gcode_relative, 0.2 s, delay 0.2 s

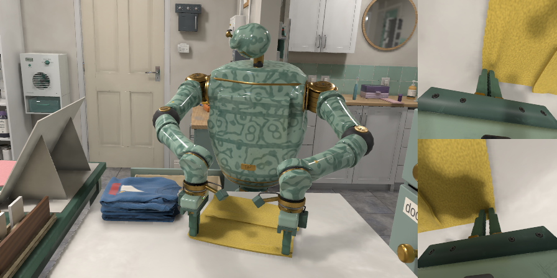R 600 -56 818, 0 0 -100, 100 2 0, 9. L 596 203 817, -2 -1 -100, -100 0 2, 3. Base. Camera 1472 258 1346, -92 -29 -26, -31 95 3

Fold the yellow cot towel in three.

T1 G91 G1 X-4.7 Y-0.4 Z14.2 A-0.2 B1.7 C0.0 S6.4
T2 G91 G1 X-3.5 Y0.7 Z13.8 A0.3 B2.5 C0.2 S0.0
